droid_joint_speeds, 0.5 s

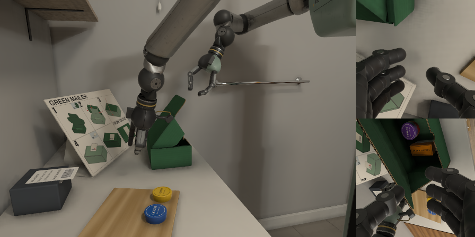R joints 76 42 -91 120 -62 -35 -29, 528 -87 278, 44 25 -86, -88 -4 -47, 25, tips 0 -23 145, 23 20 147, 0 20 146, -23 21 146. L joints 79 17 -121 58 -37 1 71, 696 133 109, 30 -15 -94, -35 90 -25, 25, tips 0 22 145, 23 -20 146, 0 -20 147, -23 -21 147. Torso joints 927. Base. Camera 416 783 355, 21 -95 -22, -98 -21 -2

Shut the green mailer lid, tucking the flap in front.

[0.17, -0.45, -0.03, -0.47, -0.27, 0.32, -0.43, 0.80, 0.000, 0.000, 0.000, 0.000, 0.000, 0.000, 0.000, 0.000, 0.000, 0.000, 0.000, 0.000, -0.25, -0.43, -0.06, -0.80, 0.01, 0.35, -0.12, 0.80, 0.000, 0.000, 0.000, 0.000, 0.000, 0.000, 0.000, 0.000, 0.000, 0.000, 0.000, 0.000, 0.000, 0.000, 0.000, 0.000]
